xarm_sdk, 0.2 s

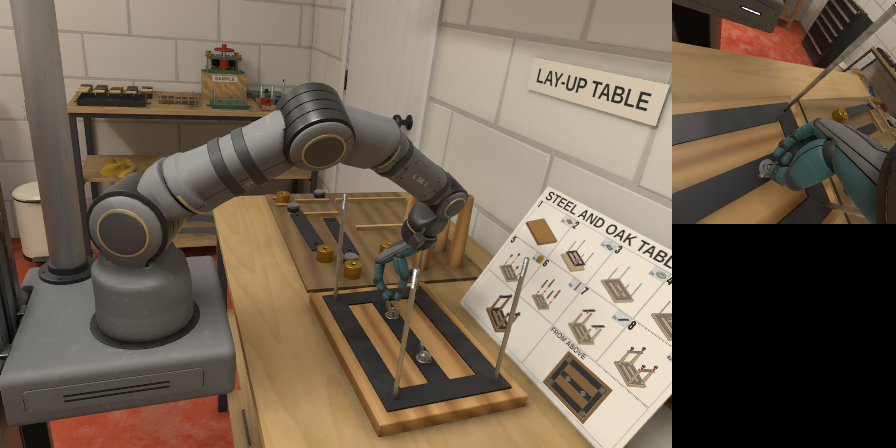R 490 64 77, 8 -28 -96, -51 82 -28, 11, tips 13 30 103, 20 52 105, 6 54 104. Base. Camera 90 -668 571, 32 86 -40, 95 -31 9
arm.set_servo_cartesian([490.5, 64.4, 76.8, -163.9, -4.5, -149.5])
arm.set_gripper_position(113)
arm.move_thumb(13.2, 29.7, 103.2)
arm.move_index(19.7, 52.2, 104.6)
arm.move_middle(5.6, 53.9, 104.3)
base.move(0.0, 0.0, 0.0)

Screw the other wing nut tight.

arm.set_servo_cartesian([491.4, 62.5, 74.8, -164.0, -4.7, -110.0])
arm.set_gripper_position(172)
arm.move_thumb(12.4, 24.8, 104.8)
arm.move_index(19.7, 53.7, 105.8)
arm.move_middle(5.3, 53.8, 105.4)
base.move(0.1, 0.0, 0.0)
